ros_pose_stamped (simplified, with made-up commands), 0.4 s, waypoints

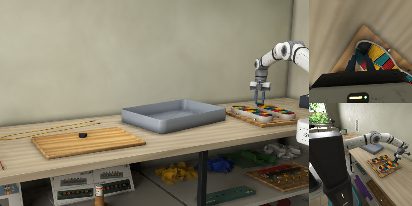R -193 -702 65, 0 -1 -100, -60 80 -1, 28. Base. Camera 1447 1017 492, -47 -86 -19, -88 48 1
pose: {position: {x: -0.1933, y: -0.7024, z: 0.0652}, orientation: {x: 0.314, y: -0.949, z: 0.004, w: 0.001}}
gripper: {position: 0.0279}
base: {forward: 0.0000, left: 0.0000, turn_left: 0.000}

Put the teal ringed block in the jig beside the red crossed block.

pose: {position: {x: -0.1935, y: -0.7025, z: 0.0644}, orientation: {x: 0.314, y: -0.949, z: 0.004, w: 0.001}}
gripper: {position: 0.0228}
